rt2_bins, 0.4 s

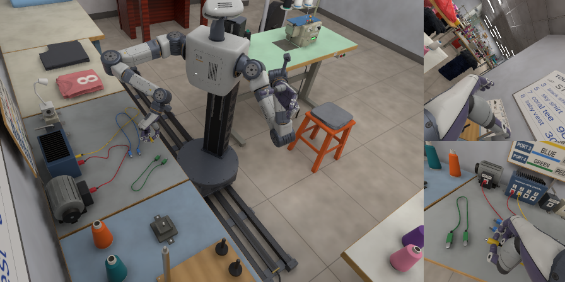R 515 -76 849, 19 30 -93, 85 -52 0, 1, tips 18 34 106, 19 57 108, 6 43 66, -10 40 59, -21 40 54. L 448 433 1268, 96 -23 13, -24 -97 1, 96, tips 15 12 123, 21 -106 124, 4 -106 125, -13 -107 122, -28 -104 102. Base. Camera 1267 570 1851, -65 -28 -71, -47 88 8

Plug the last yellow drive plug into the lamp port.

0 129 128 130 128 128 128 255 128 128 128 128 128 128 128 129 128 128 128 128 128 128 128 128 128 128 128 128 128 0 128 128 128 128 128 128 128 128 128 128 128 128 128 128 128 128 128 128
